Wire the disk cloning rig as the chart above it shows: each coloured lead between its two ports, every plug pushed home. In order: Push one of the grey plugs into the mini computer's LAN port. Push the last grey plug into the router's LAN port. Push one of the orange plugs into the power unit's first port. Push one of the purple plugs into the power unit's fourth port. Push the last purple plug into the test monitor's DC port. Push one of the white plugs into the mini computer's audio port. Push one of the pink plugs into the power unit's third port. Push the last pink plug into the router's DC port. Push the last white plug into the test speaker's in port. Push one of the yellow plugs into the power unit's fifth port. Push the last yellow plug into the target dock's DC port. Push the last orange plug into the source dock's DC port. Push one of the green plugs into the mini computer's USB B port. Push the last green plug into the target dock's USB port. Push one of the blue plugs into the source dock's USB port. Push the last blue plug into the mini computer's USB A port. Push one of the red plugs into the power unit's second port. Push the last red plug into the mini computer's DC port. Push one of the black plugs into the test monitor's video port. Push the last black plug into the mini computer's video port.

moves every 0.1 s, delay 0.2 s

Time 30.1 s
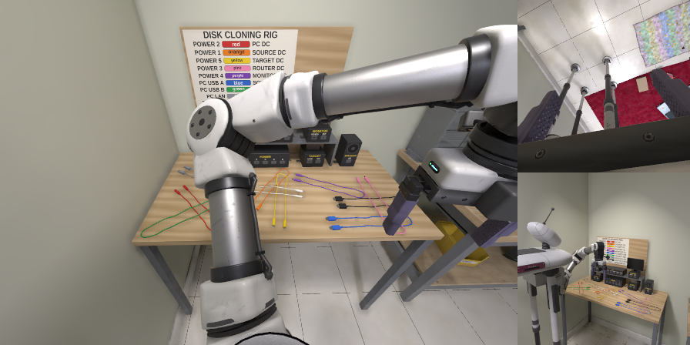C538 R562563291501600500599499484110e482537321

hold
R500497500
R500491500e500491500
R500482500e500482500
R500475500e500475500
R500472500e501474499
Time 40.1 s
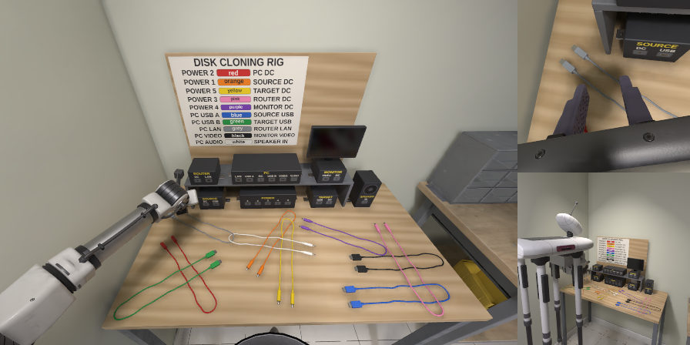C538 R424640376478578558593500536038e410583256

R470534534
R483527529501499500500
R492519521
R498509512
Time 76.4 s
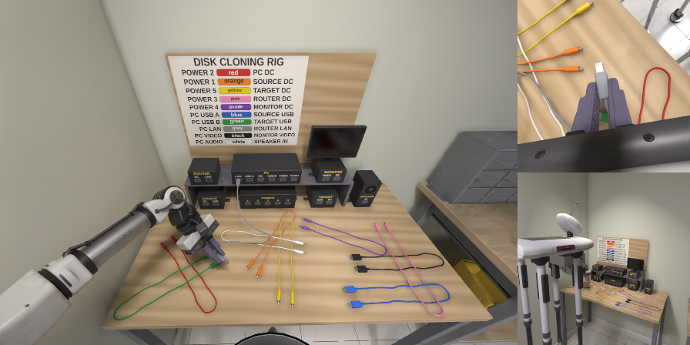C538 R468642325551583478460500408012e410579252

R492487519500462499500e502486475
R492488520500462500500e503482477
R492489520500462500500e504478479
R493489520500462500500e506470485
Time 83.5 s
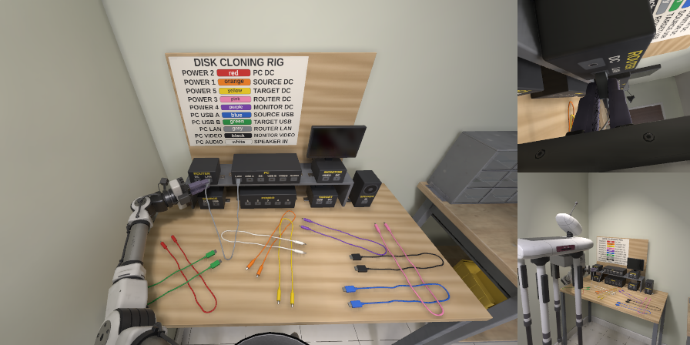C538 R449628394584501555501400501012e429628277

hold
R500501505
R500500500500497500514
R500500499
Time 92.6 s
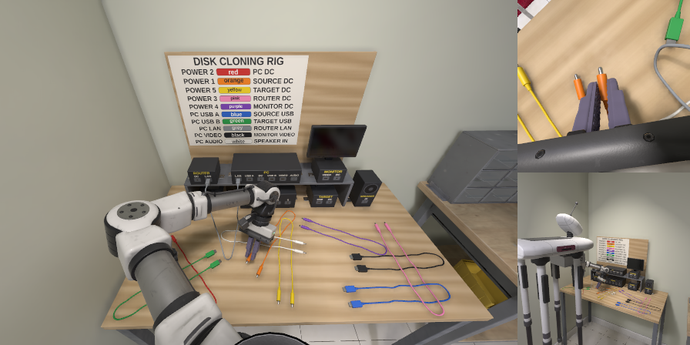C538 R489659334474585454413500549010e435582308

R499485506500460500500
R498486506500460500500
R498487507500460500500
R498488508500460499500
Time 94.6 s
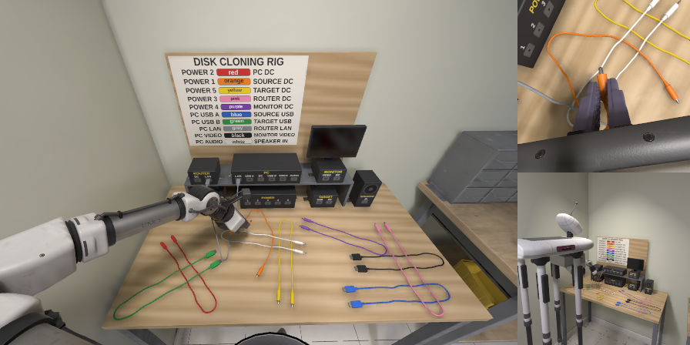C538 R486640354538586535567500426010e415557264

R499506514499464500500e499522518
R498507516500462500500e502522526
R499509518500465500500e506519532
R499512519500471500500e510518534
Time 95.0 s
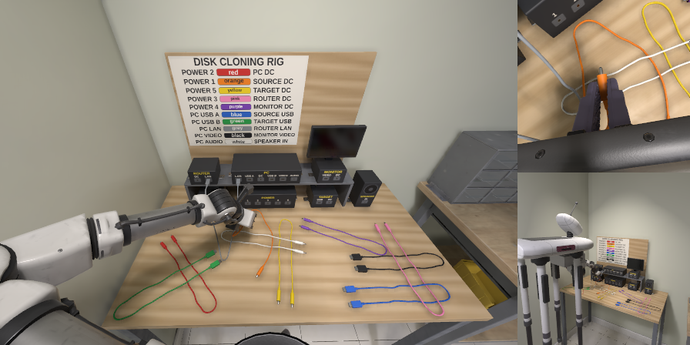C538 R485642359517586548594500466010e416559269

R499517525499480500500
R499522533500490500500
R499527541
R498531545e514524530
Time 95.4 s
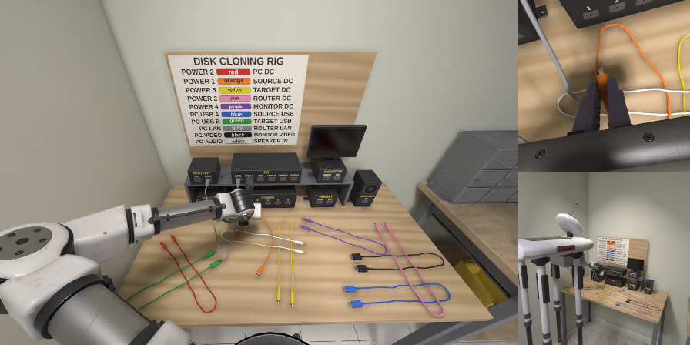C538 R485647368499586551600500502011e419566282

R499529542e514521527
R499523533e513516522
R499514520
hold
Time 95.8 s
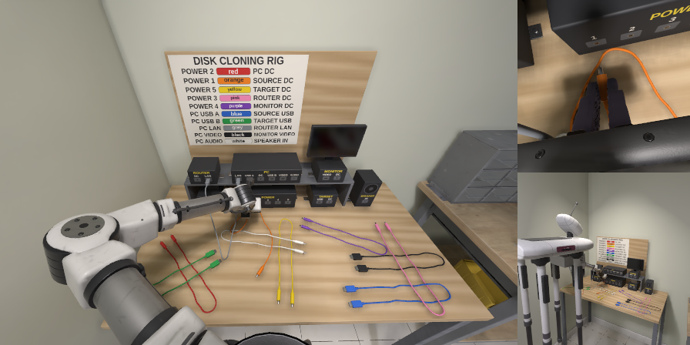C538 R485659385499586551600500503011e424576294

hold
hold
R500500500
hold
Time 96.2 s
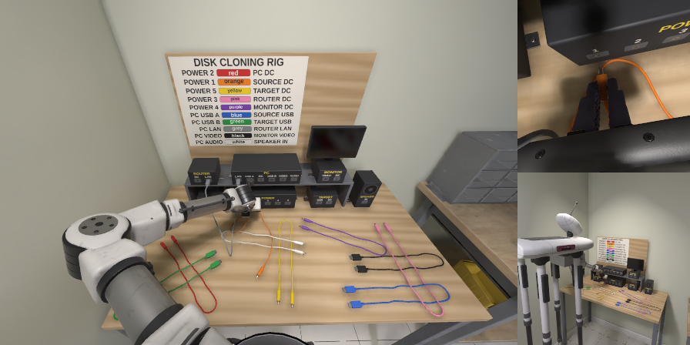C538 R484662388498586551600500502011e426579297

hold
R501501505
R501502509500500501500
R500502511
R500501510
R500500510
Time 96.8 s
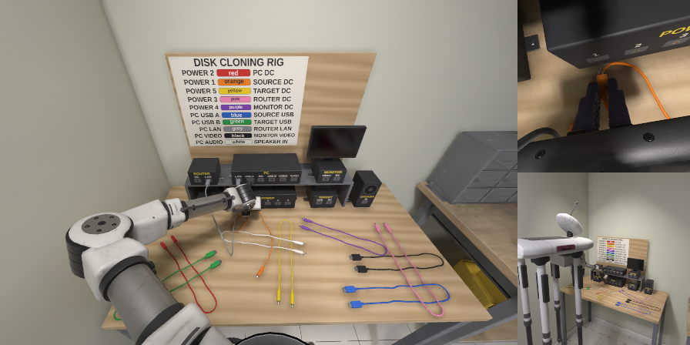C538 R485662390498586551600501502011e427580298

R500500509
R500500511
R500500512
R500500511
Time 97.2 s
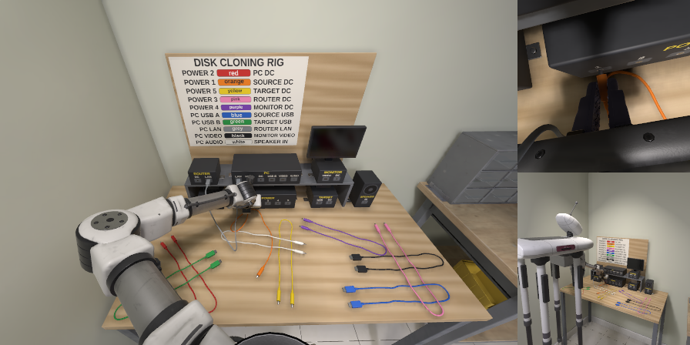C538 R485663393498586551600501503011e429580301

hold
R500500507
hold
hold
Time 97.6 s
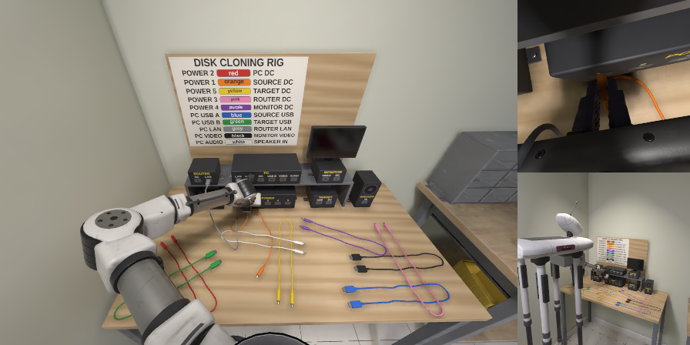C538 R484663395498587550600501502011e430581302

R500500503
R500500500502500500512
R500500499
hold
Re501496501
hold
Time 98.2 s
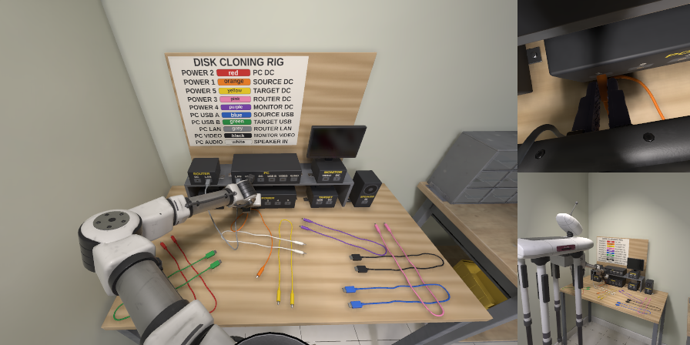C538 R484663394498586551600501502013e429581301

hold
R500499498
R500491493
R500481485
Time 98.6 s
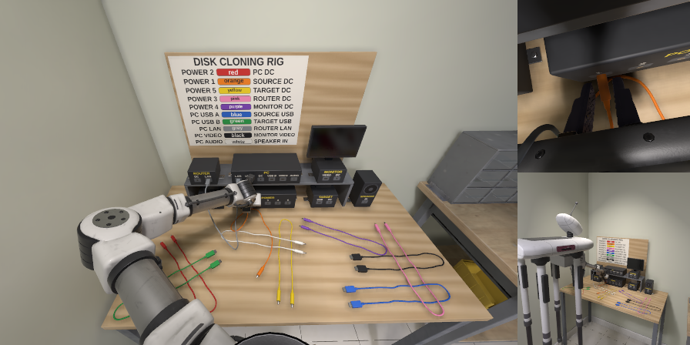C538 R484662394498586551600501502023e429579301

R501466475
R501455466e487465475
R501449461
R501450461499499500500
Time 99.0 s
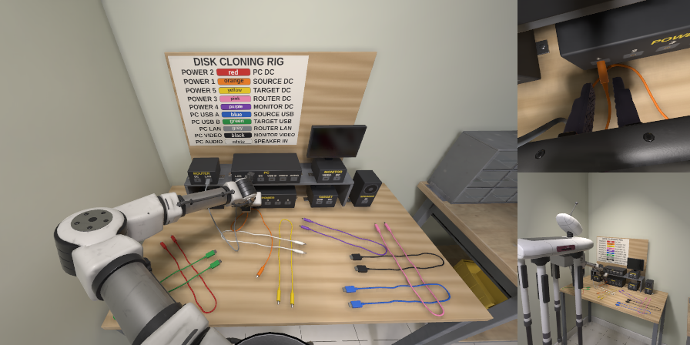C538 R485653387498586552600501503023e427575297

R505460468499497500500
R511474477498494500500
R525489485498488500500e514486518
R537498489497482500500e525491537
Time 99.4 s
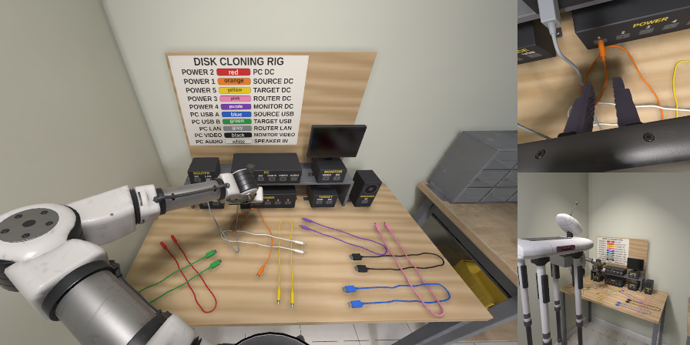C538 R486634373496586551600501505023e422561286

R548506492497477499500e536499552
R552511493497474499500e545507558
R553514495497472499500e551512558
R552515496497472499500e555516553
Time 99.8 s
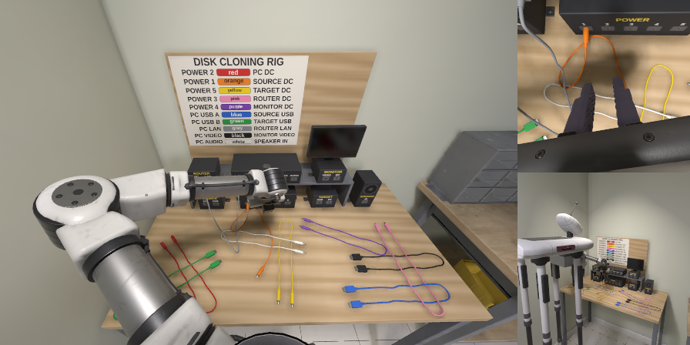C538 R501634369485587546595501531023e431558298

R552517497497472498500e558519547
R552519498498472498500e559523541
R551522499498472498500e558524534
R550525499498473498500e559525528
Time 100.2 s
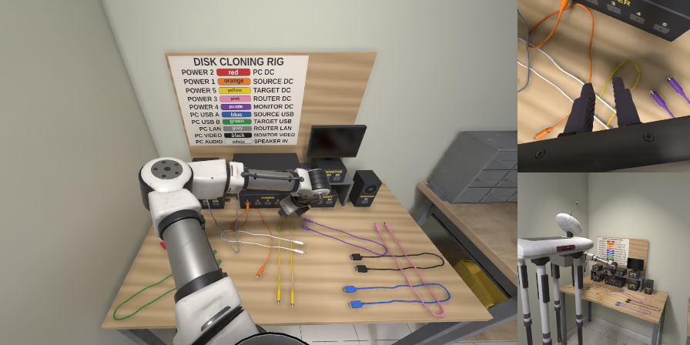C538 R522640368470589534576501565023e453564319

R547529501499477498500
R543531502500483498500
R529531502500490498500
R515525503500496499500
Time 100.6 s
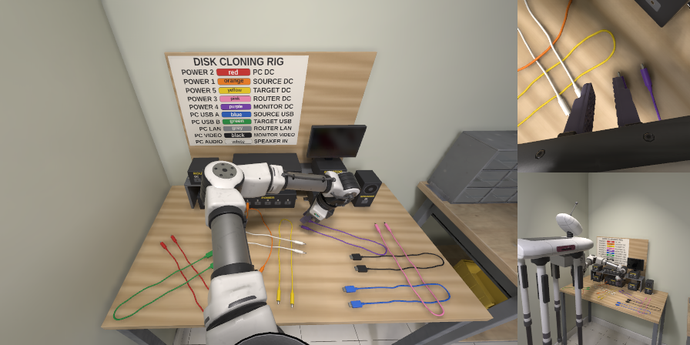C538 R542651368463590521549500587023e476574331

R504515502
hold
hold
hold
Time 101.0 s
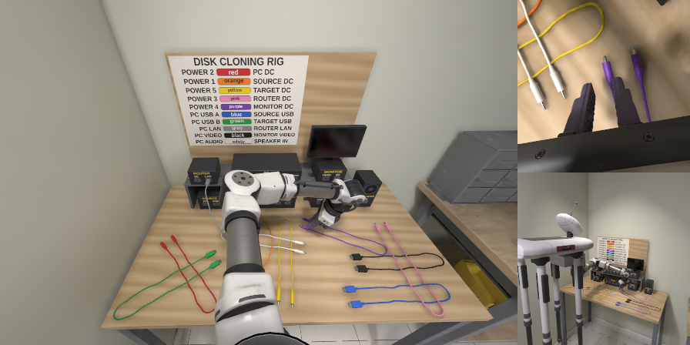C538 R548660368462591519544500590023e485582333

R494506506500499500500
R490512511500498500500
R490520511500497500500e500508500
R495522507e502509500
R498520503500498500500e503510500
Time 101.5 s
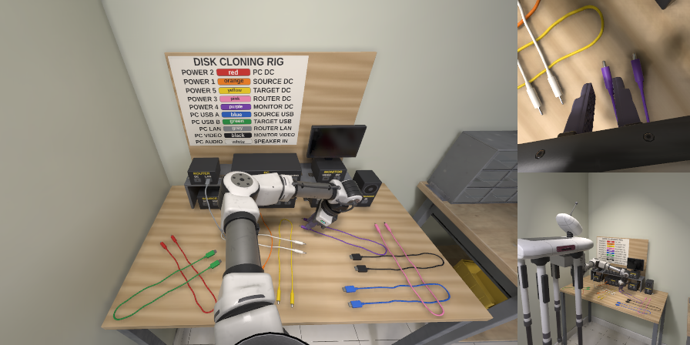C538 R545662370462591518543500590023e484584333

R499515501e502508500
R500509500
hold
R500503500500501500477
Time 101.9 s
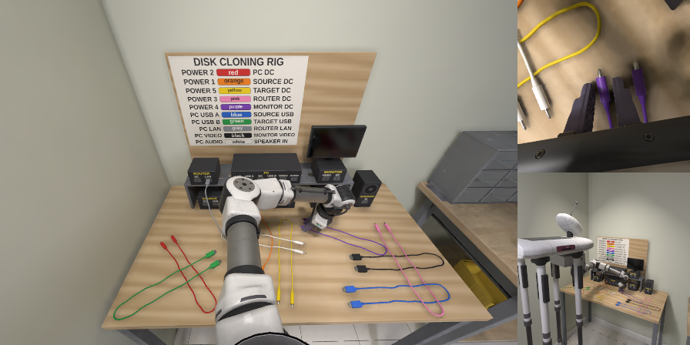C538 R544669372461591517540500591023e485587333

hold
hold
hold
R500503500500500499500
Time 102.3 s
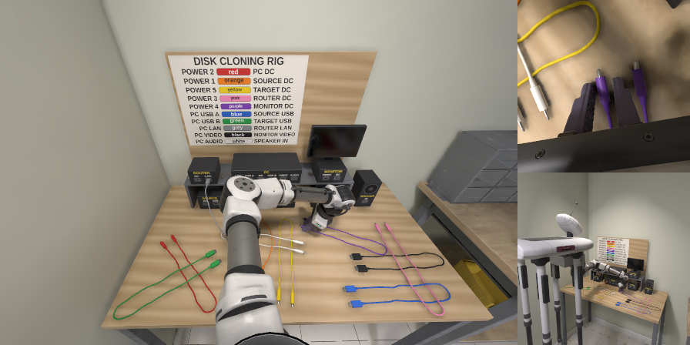C538 R544669372461591518541500591023e486587334

hold
hold
hold
R500494500
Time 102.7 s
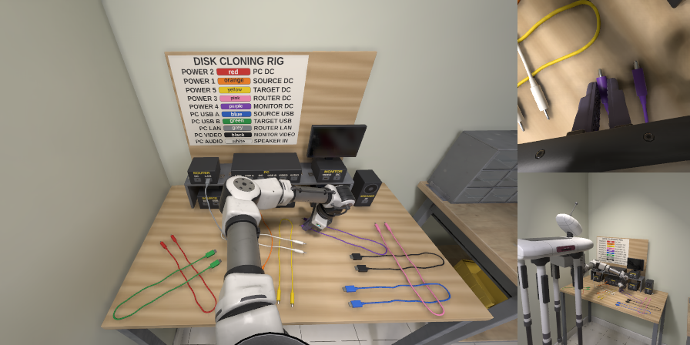C538 R544669372462591517541500591011e485587334

R499484500500501500500
R496473500500505500500
R491468500500511500500
R485470500500521500500e471473493
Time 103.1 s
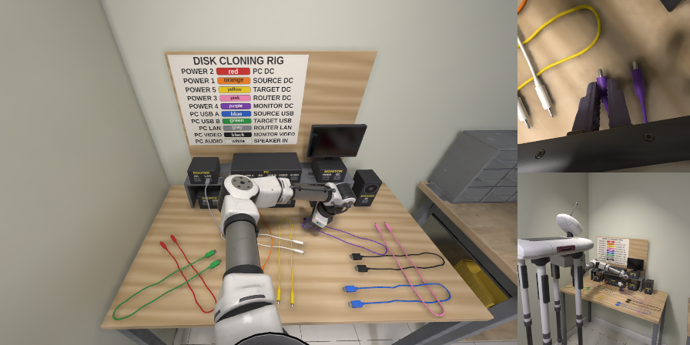C538 R544665372462591518542500591011e484586333

R480474502500529500500e463470489
R474481503500533500500e457476485
R471486505500535499500e452481480
R469493509500535499500e452485477
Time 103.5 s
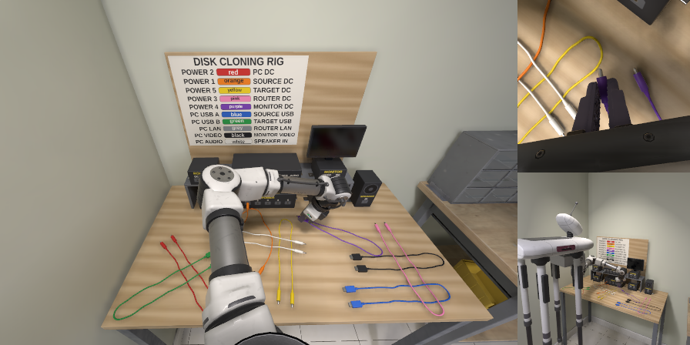C538 R537654373470591528568500573011e474576331

R469499512500535500500e453491475
R472506515500535500500e459498476
R476511518500533500500e467501479
R482516523500525500500e481507488
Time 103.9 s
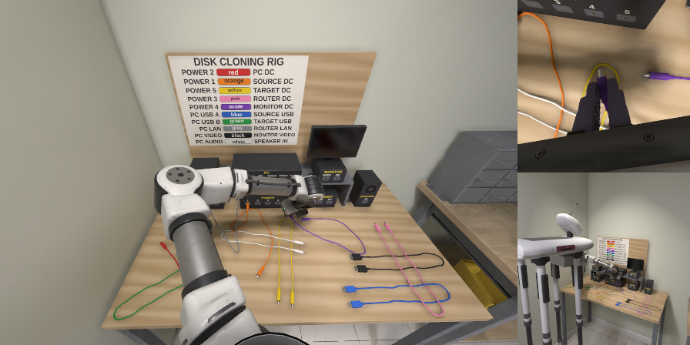C538 R527652376484591538592500539011e455570322

R487518526500516500500e492512496
R493518524e502513503
R497516520e504511504
R500509512501500500500e505506504
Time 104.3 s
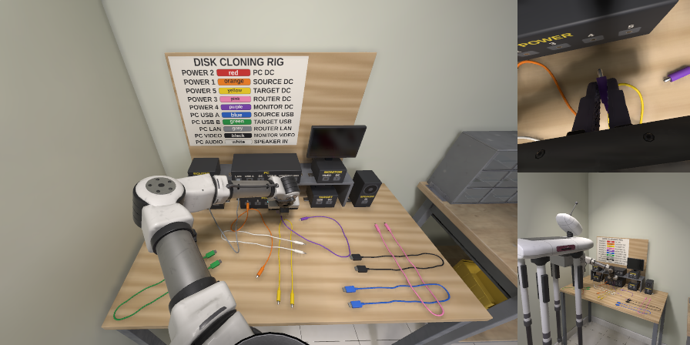C538 R518659385499592540600500502011e447573317

R500503505
hold
hold
R500500500
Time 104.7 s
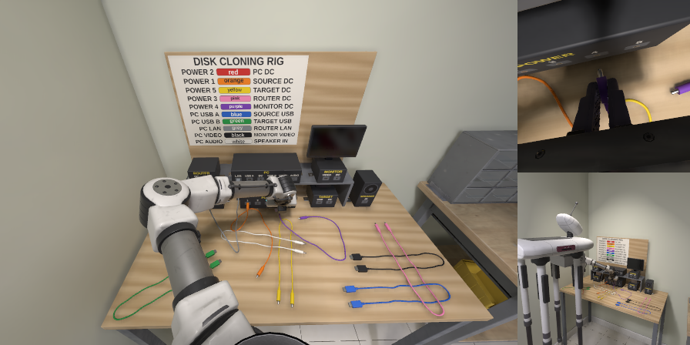C538 R518662389499591540600500502011e448576318

hold
hold
R500501505
R500501510500501501500
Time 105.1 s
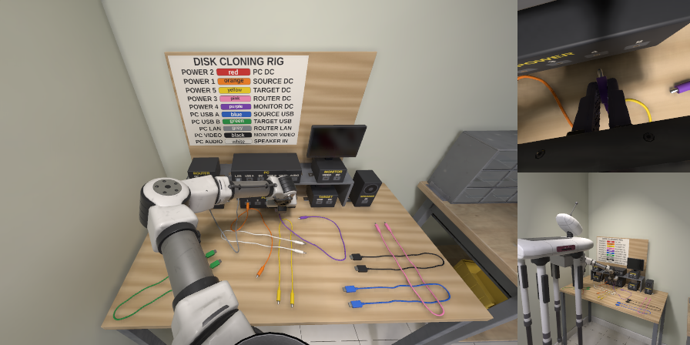C538 R518662389499591540600500502011e448576318

R500501512
R500500511500500501500
R499500510
R499500510
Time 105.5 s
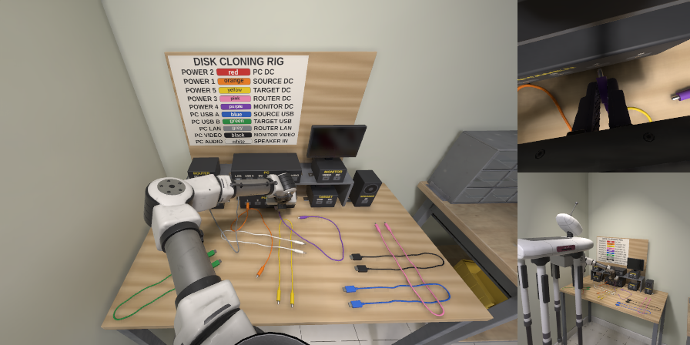C538 R518662393499592540600501501011e450576319

R500500511
R500500512
R500500511
hold
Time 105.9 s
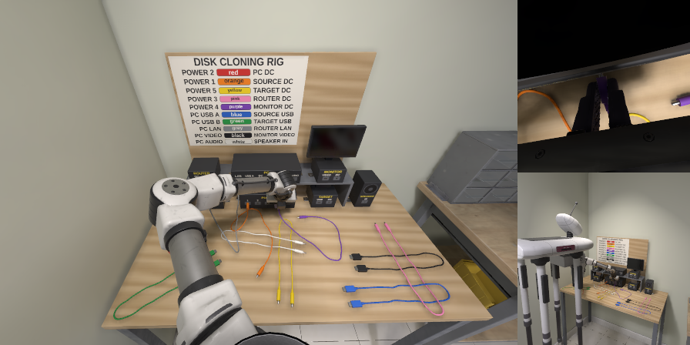C538 R518663395498592539600502502011e451577321

hold
R500500503
R500500500502500500512
R500499499
hold
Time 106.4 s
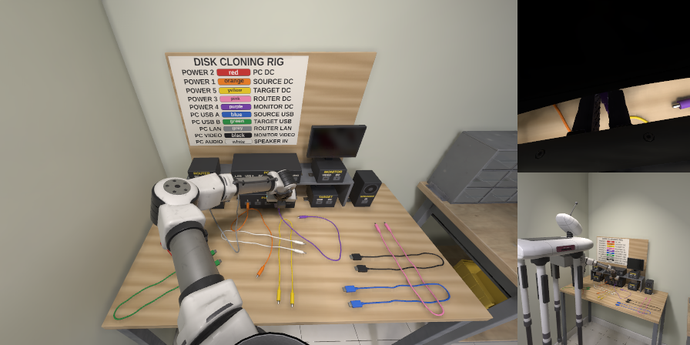C538 R518663396498592539600502502011e452578321

hold
hold
R500499499
hold
hold
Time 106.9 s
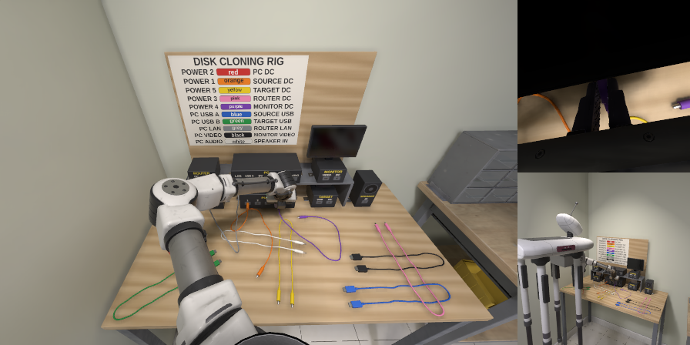C538 R518663396498592540600502502011e451578320

hold
hold
R500499499
R500491493e498490498
R502483487
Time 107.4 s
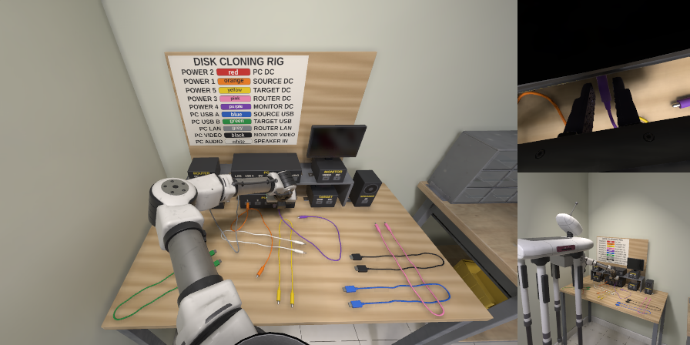C538 R518662395498592540600502502023e451577320

R509480483500499500500
R517483483500495500510
R522488487501486500500
R523493491502477500500e526496515
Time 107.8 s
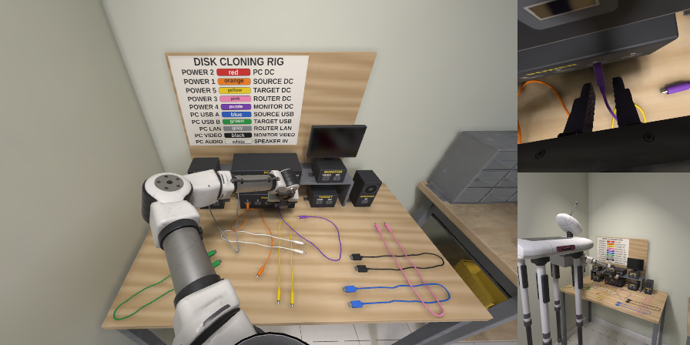C538 R520656390498591541600502503023e450573319

R523497493503469501500e537498520
R523499494503463501500e544505522
R524500494503460502500e550510522
R524502495503460502500e551512519
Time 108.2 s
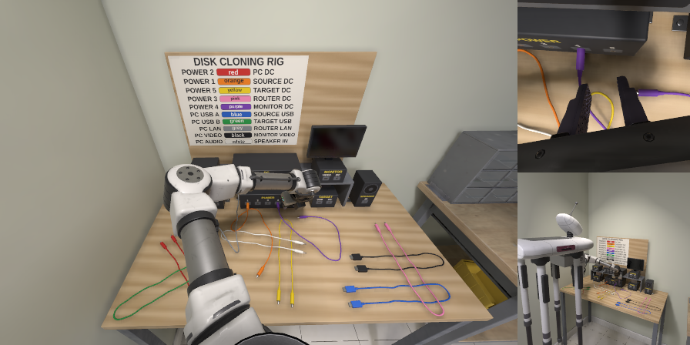C538 R528653387486590541595501530032e459571324

R524503496503461503500e556513517
R524504497503462503500e555515513
R523506497502466503500e551516509
R521509498501473503500
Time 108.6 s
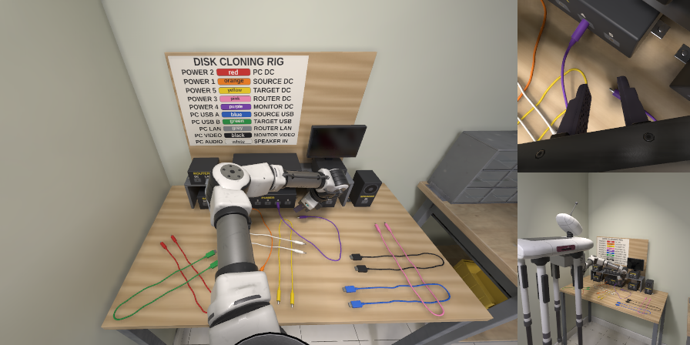C538 R538654385463587532566500575033e479576332

R515512500501483502500
R509513501501492501500
R503509501
R500504501
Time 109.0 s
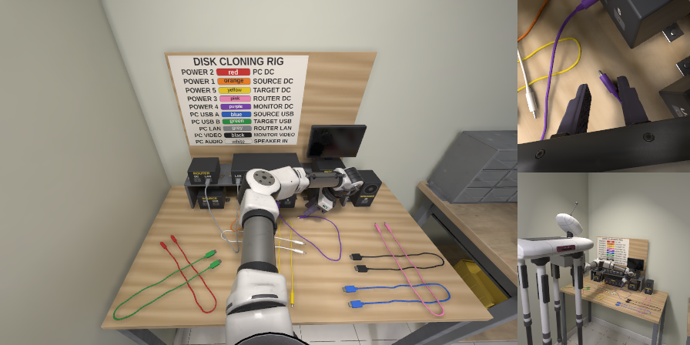C538 R546657384450585517531500595033e497582335

hold
hold
hold
R497504501500498502497
R495508502501496505500
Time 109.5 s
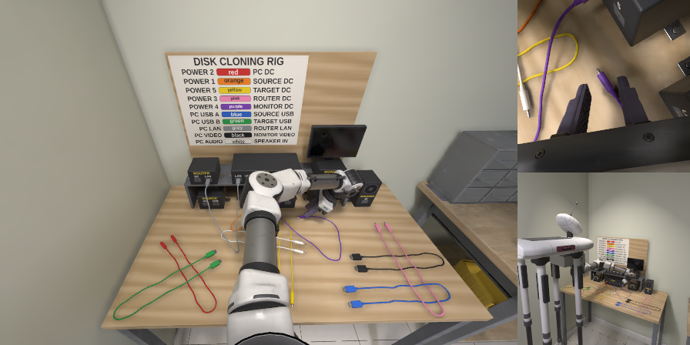C538 R547659385450585517531499595033e499584335

R494512502502495508500
R496513501502494509500
R498515501502495508500
R499515500501496505500
